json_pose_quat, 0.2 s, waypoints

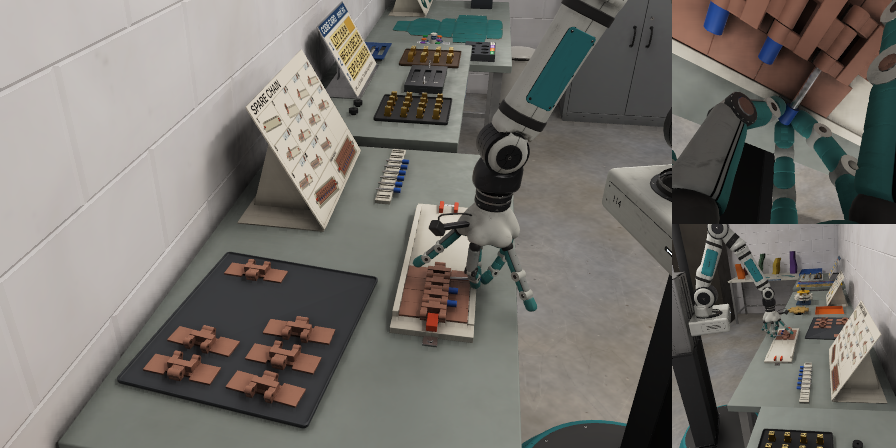R 412 -26 31, 5 -1 -100, -67 -75 -2, 9, tips 0 -11 147, 105 -34 136, 8 11 148, -7 10 147, -109 -36 133. Base. Camera 764 912 703, -9 -86 -50, -99 11 -2
{"arm": {"position": [0.412, -0.026, 0.031], "rotation": [0.003, -0.934, 0.357, -0.027], "gripper": 0.009, "thumb": [0.000, -0.011, 0.147], "index": [0.105, -0.034, 0.136], "middle": [0.008, 0.011, 0.148], "ring": [-0.007, 0.010, 0.147], "little": [-0.109, -0.036, 0.133]}, "base": [0.000, 0.000, 0.000]}

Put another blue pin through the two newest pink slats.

{"arm": {"position": [0.414, -0.027, 0.031], "gripper": 0.000, "thumb": [0.000, -0.009, 0.146], "index": [0.109, -0.035, 0.133], "middle": [0.006, 0.008, 0.146], "ring": [-0.005, 0.008, 0.146]}, "base": [0.000, 0.001, 0.000]}
